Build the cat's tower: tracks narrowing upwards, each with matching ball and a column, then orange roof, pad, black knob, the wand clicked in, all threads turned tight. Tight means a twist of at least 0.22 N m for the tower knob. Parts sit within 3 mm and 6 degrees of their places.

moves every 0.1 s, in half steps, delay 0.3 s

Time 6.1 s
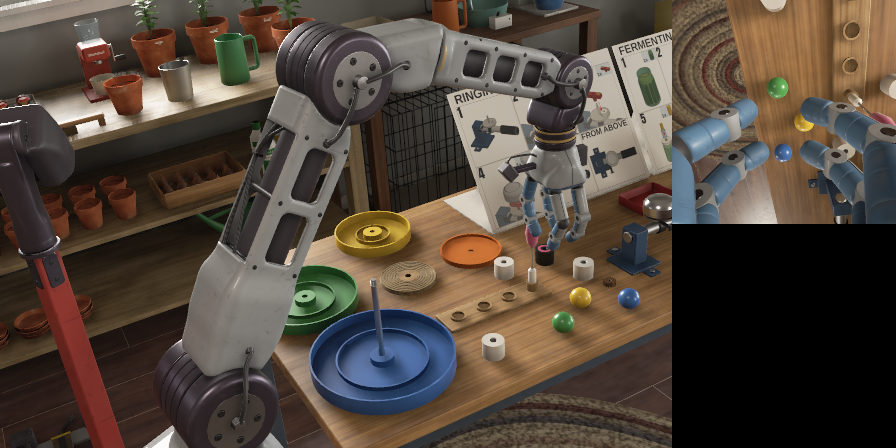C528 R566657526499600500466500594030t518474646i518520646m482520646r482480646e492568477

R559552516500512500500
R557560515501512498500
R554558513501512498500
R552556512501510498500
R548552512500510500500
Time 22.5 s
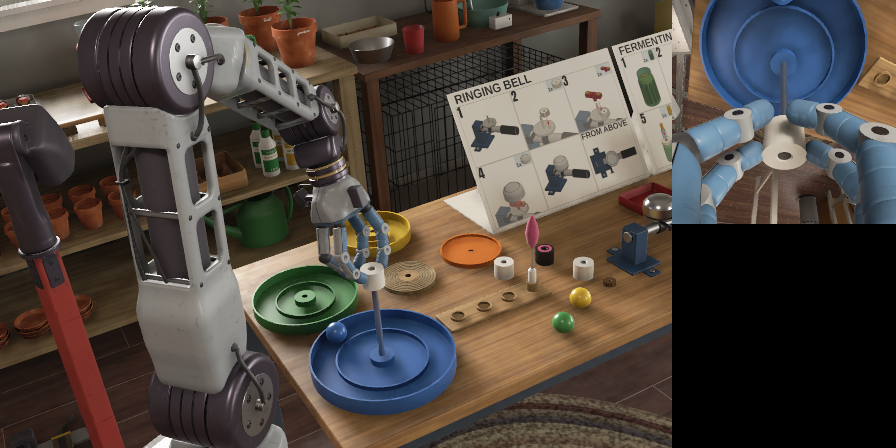C528 R489660516521596482564500577008t518486643i518510641m482523646r482477646e444551452

R500590500
R500582500
R500570500r500515495
R500548500t500496501i500506502m500491497r500509497
R500530500t500487503i500516505m500502500r500498500
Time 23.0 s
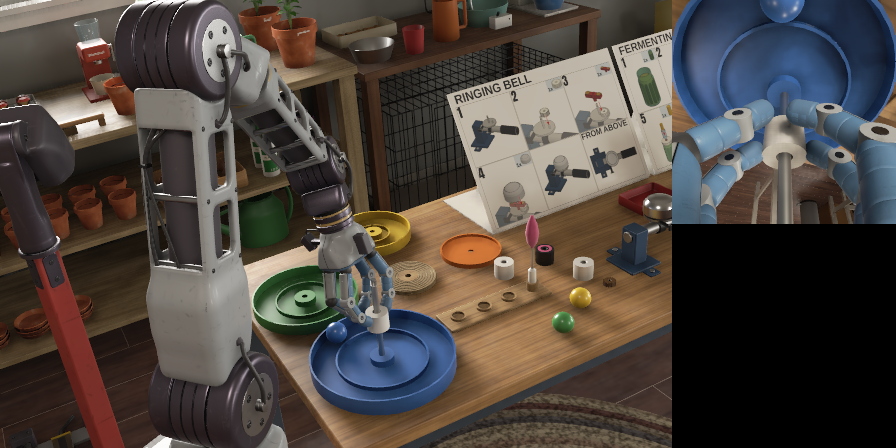C528 R489679516521596482564501577008t518486643i518510641m482523646r482477646e451553467

Rt500482504i500523505m500510501r500490501
R500504500t500485502i500519503m500511500r500489500
R500500500m500510501
Rm500504500r500496500
hold
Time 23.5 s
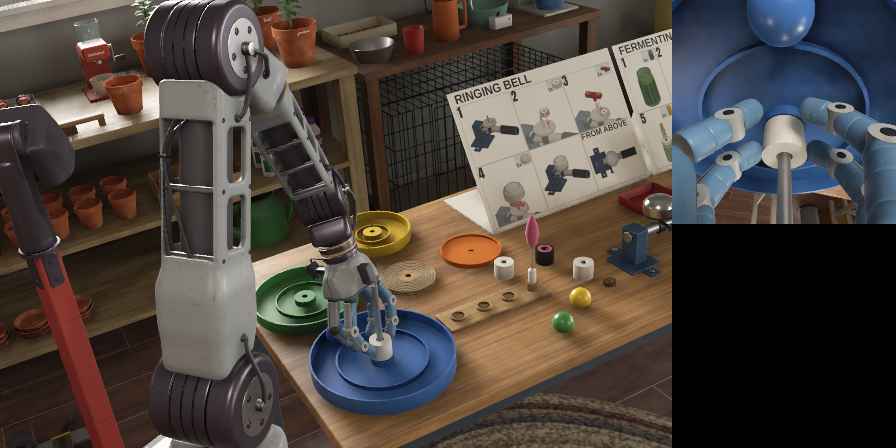C528 R490693516521596482564500577032t519474646i518523646m482526646r482474646e455556476

hold
R500472500
R500438500
R500398500
R499378502
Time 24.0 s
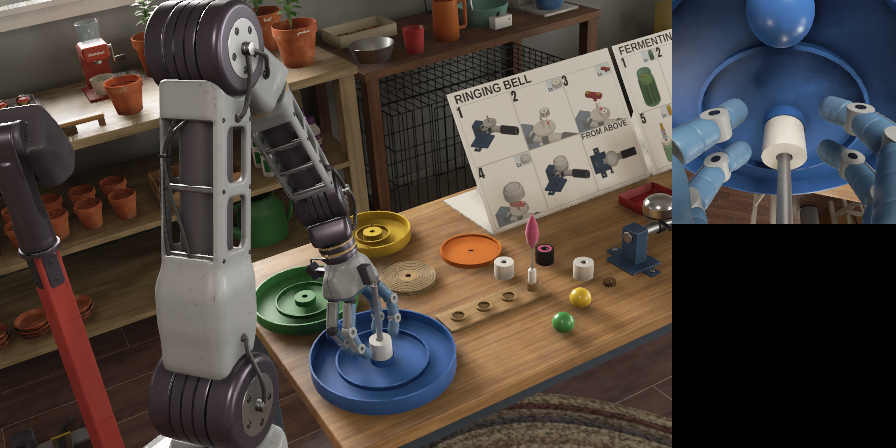C528 R490692516521596482564500577051t519466646i518534647m482534647r482465647e455556476

R494378508498502499500
R488404521497502496500
R472454549493500492500
R457502575488500488500
R444544597485500486500
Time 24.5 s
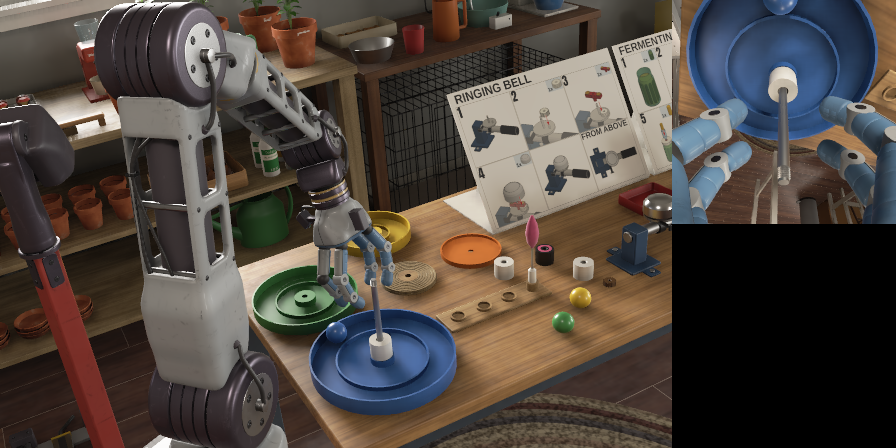C528 R489668516521596482564500577051t519466646i518534647m482534646r482466647e447551458

R437564605486500484500
R434574612485500481500
R434574612486500482500
R437570605487500485500
R444564595489500486500
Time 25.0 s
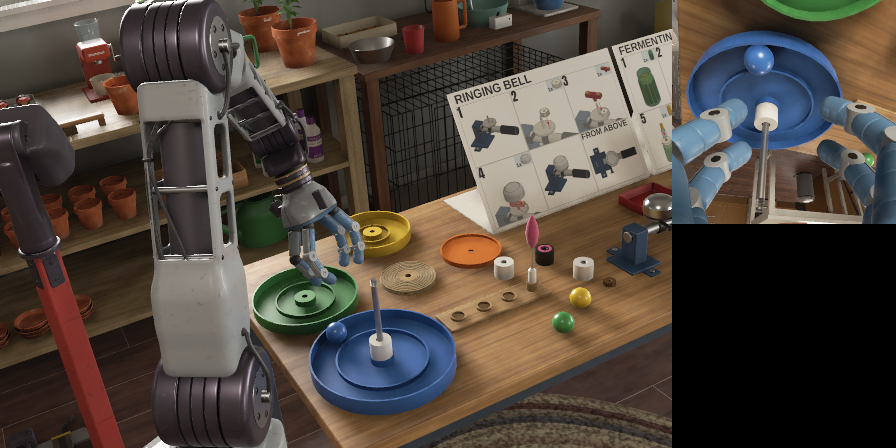C528 R476671538533590472564500577051t519466646i518534647m482534646r482466647e447555477

R457550575490500488500
R470536552493500492500
R485518526
hold
hold
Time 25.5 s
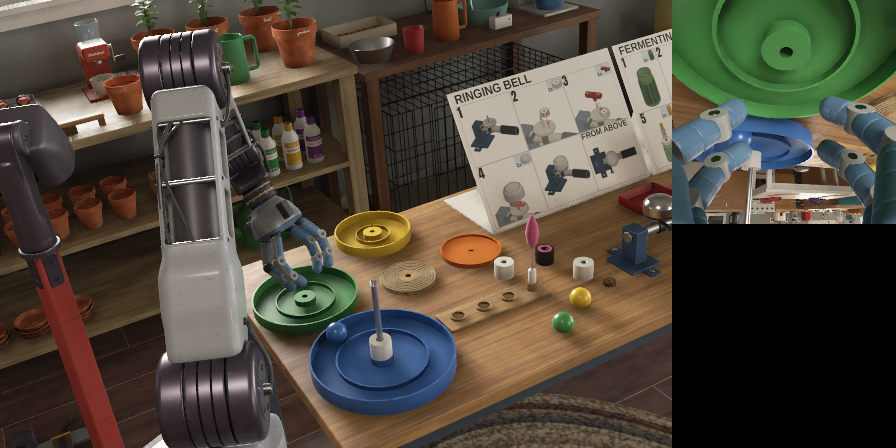C528 R463686561544581462565501576051t519466646i518534647m482534646r482466647e439572511

hold
R502514496
R501530494
R500542496
R501542498t500501500i500498500m500498500r500502500
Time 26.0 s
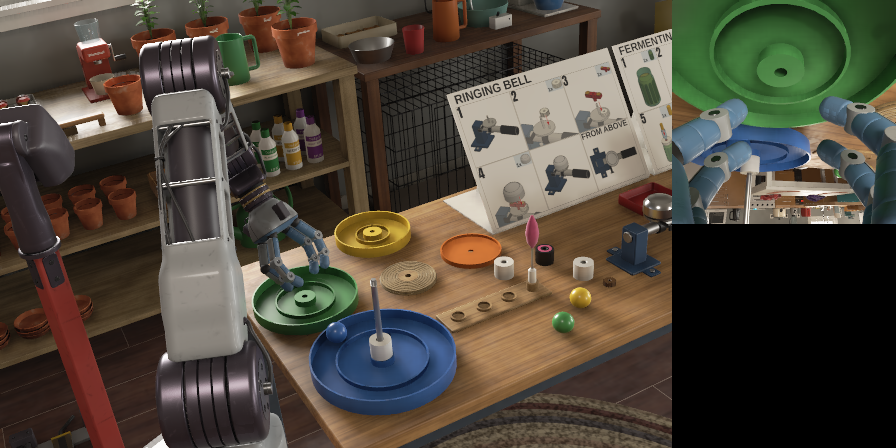C528 R461688563545581462565500576051t519466646i518534647m482534646r482466647e438576515

R500534500t500505500i500495500m500495500r500505500
R500522500t500508500i500492500m500492500r500509500
Rt500511500i500489500m500489500r500511500
Rt500511500i500488500m500488500r500512500
R501502498t500501500i500498500m500498500r500502500
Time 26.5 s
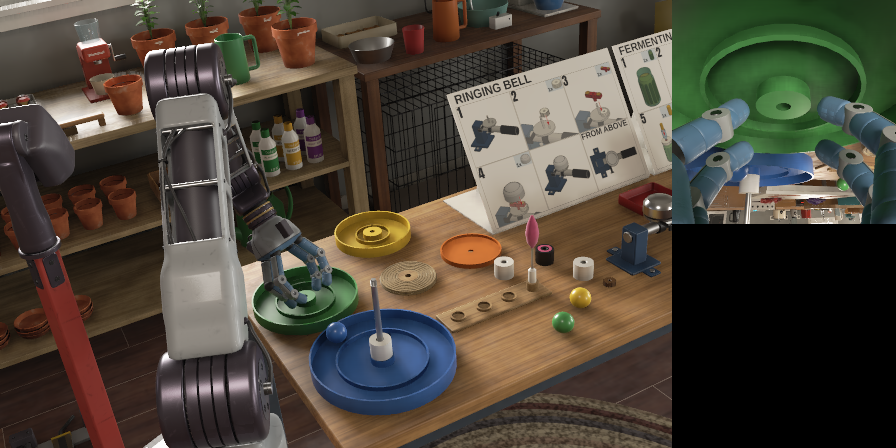C528 R462697562545581462565501576049t519468646i518532647m482532647r482467647e438579519

Rt500505498i500492497m500495498r500505498
Rt500511495i500484494m500490495r500511495
Rt500514495i500480493m500485494r500516494
hold
Rt500516495i500478493m500492497r500508497
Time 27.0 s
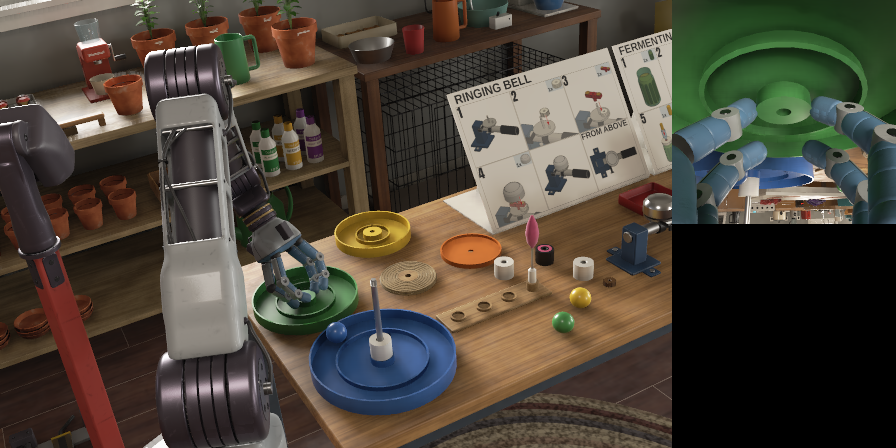C528 R461698562545581462565500576036t518474647i518526647m482521646r482479646e438580519

Rm500496499
Rr500502500
R500496500
R503472495
R509440487t500513497i500481495m500501501r500499501
R520406468t500511497i500483495m500503501r500497501
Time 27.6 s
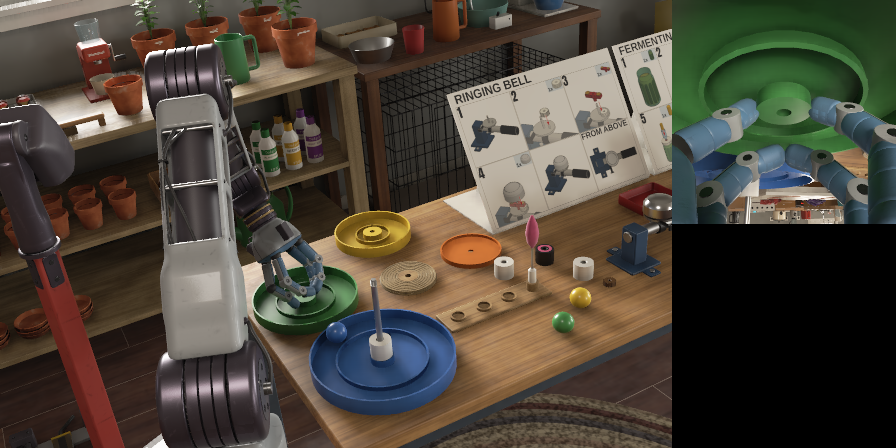C528 R461698562545581462564500576034t518475646i518525646m482507641r482493641e438580519

R534388448t500510498i500485496m500505502r500495502
R545380431t500511497i500483495m500502501r500498501
R550382424t500513496i500481494m500498500r500501499
R552384421t500515495i500479493m500495498r500505498
R554390417i500478493m500495498
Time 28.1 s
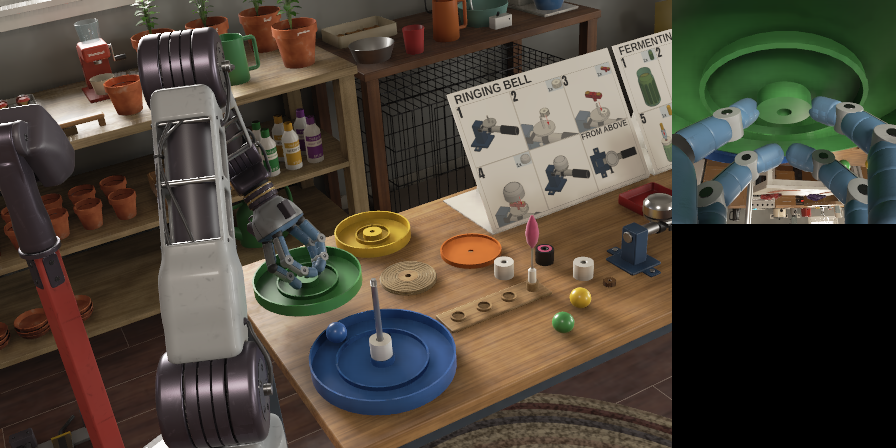C528 R465681556545581462564500576035t519475647i518526647m482510642r482491642e440570507

R560412405
R568440393r500502499
R572470388
R569492396
R554506417
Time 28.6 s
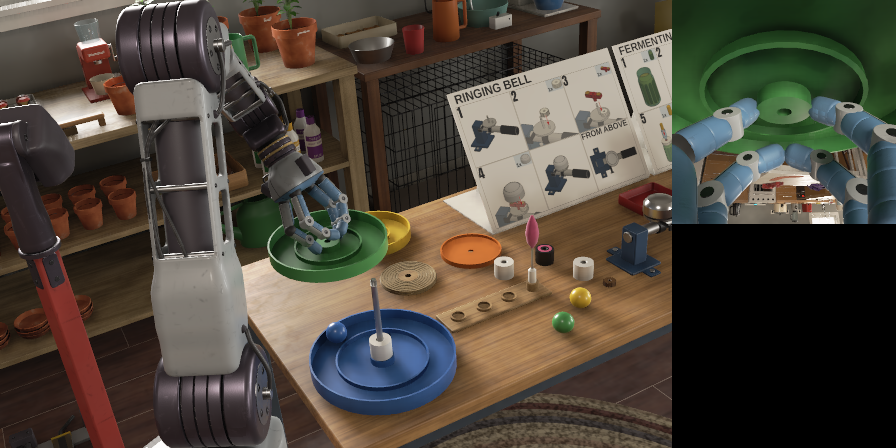C528 R479654535544581462564500577034t519475647i518526647m482507641r482493641e445555477

R534514443
R518516473
R506512492
hold
R500502500
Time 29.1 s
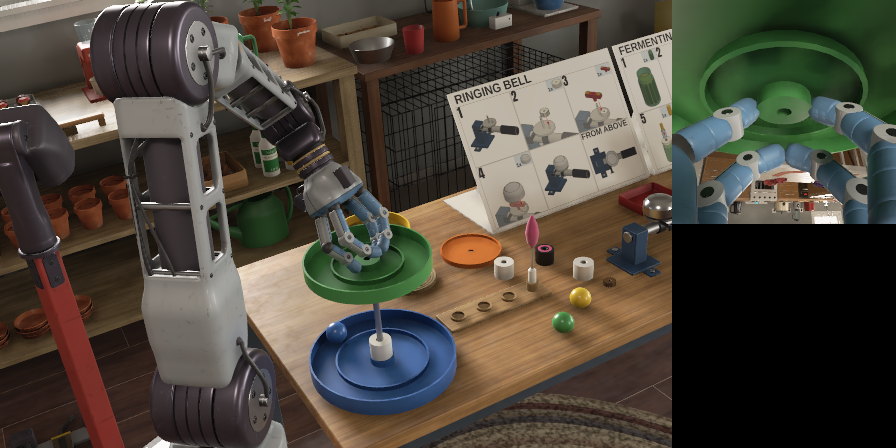C528 R494651513544581462564500576034t519475647i518525647m482507641r482493641e445551458

hold
hold
R480486490
R459476480
R433480465
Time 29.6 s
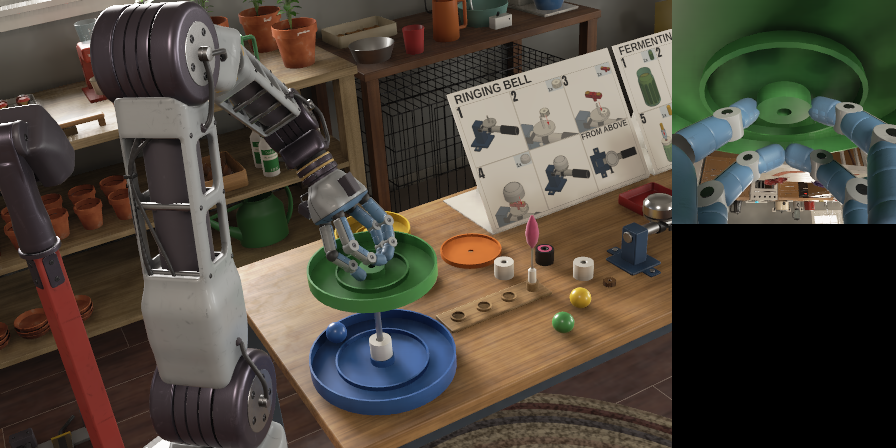C528 R495653511545581462564500576034t519475647i518525647m482507641r482493641e445551458

R421496457498500499500
R428506460
R451512474
R476514486
R491512496
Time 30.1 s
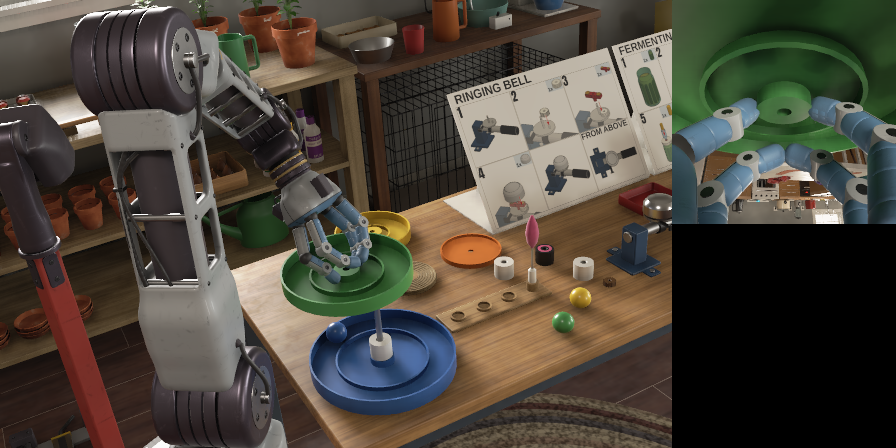C528 R484650504545581462564500577034t519475647i518525647m482507641r482493641e442550448

hold
R500502500
hold
R500500500
R503498504
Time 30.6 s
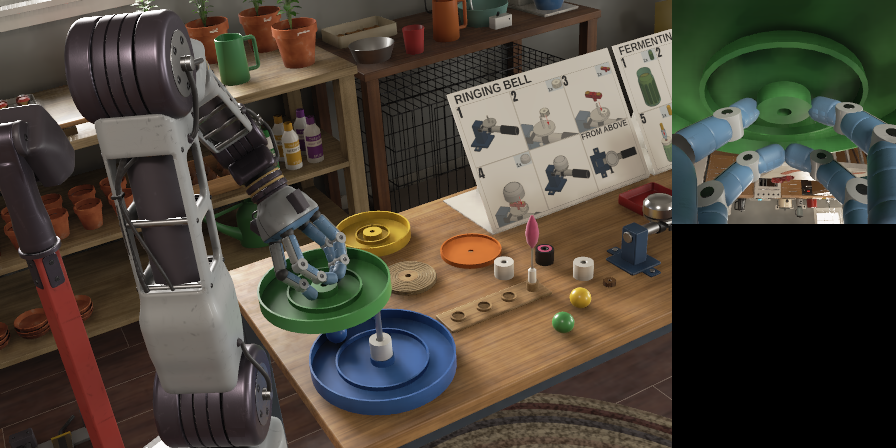C528 R477653501546580461564500577034t519475647i518525647m482507641r482493641e442550446

R521488512
R543478526
R569482541
R585494549
R577506542
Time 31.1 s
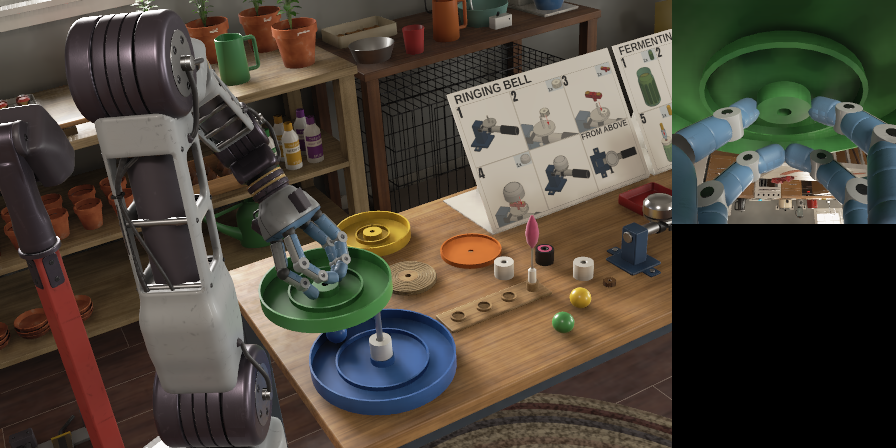C528 R478652501545580461564500577034t519475647i518525647m482507641r482493641e442550447

R554512531
R527514518
R508512506
R500506500
hold
